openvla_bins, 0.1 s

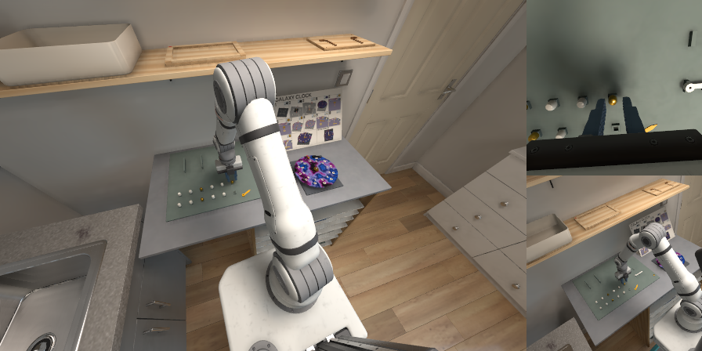R -151 13 850, 0 64 77, 96 -22 18, 24. Base. Head -21 50. Camera 705, 0 -65 -76

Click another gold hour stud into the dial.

128 128 128 128 128 128 56 128 128 128 128 128
